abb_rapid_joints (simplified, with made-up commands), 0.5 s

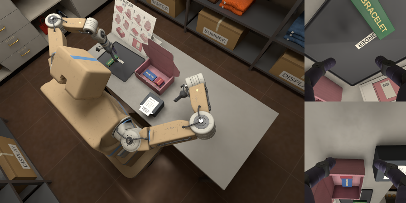R joints 115 44 -111 101 -64 26 -28, 413 -233 148, 0 35 -94, -100 0 0, 64, tips 0 -41 146, 0 40 147. L joints 114 61 -112 121 -71 2 26, 374 333 101, 18 -12 -98, 56 83 0, 65, tips 0 41 146, 0 -41 146. Torso joints 458. Base. Camera 15 -493 1125, 24 34 -91, 68 -73 -9
T_ROB_R: MoveAbsJ [115.4,44.0,-111.4,100.8,-63.8,26.2,-28.5], v10, fine, tool0;
T_ROB_R: g_MoveTo 63.7;
T_ROB_R: Set_thumb [0.0,-40.6,146.3];
T_ROB_R: Set_index [0.0,39.8,146.6];
T_ROB_L: MoveAbsJ [114.0,60.5,-112.1,121.0,-70.8,2.4,25.6], v10, fine, tool0;
T_ROB_L: g_MoveTo 65.3;
T_ROB_L: Set_thumb [0.0,41.3,146.1];
T_ROB_L: Set_index [0.0,-40.5,146.5];
Set_torso [457.8];
Set_base [0.0,0.0,0.0];

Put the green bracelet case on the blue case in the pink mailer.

T_ROB_R: MoveAbsJ [115.3,43.9,-111.4,100.7,-63.7,26.1,-28.5], v10, fine, tool0;
T_ROB_R: g_MoveTo 64.0;
T_ROB_R: Set_thumb [0.0,-40.5,146.3];
T_ROB_R: Set_index [0.0,40.1,146.6];
T_ROB_L: MoveAbsJ [113.8,70.1,-112.9,128.0,-76.8,-5.6,55.0], v150, fine, tool0;
T_ROB_L: g_MoveTo 65.6;
T_ROB_L: Set_thumb [0.0,41.1,146.1];
T_ROB_L: Set_index [0.0,-41.3,146.5];
Set_torso [458.6];
